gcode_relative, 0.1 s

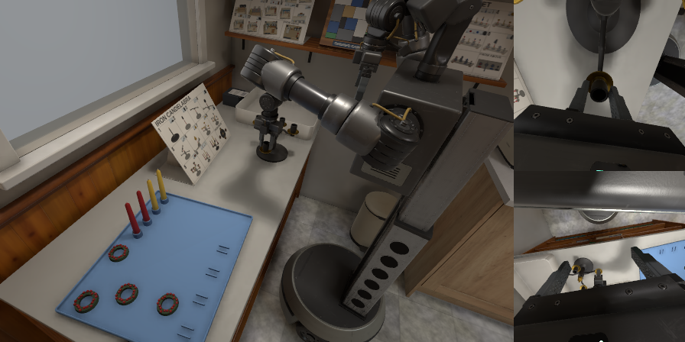R 210 14 462, 0 0 -100, -26 97 0, 110. L 508 20 126, 0 0 -100, -100 -5 0, 36. Base. Camera 73 863 766, 37 -67 -64, -84 -54 8

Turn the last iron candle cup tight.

T2 G91 G1 X0.3 Y0.2 Z0.1 A0.0 B0.0 C11.7 S36.3
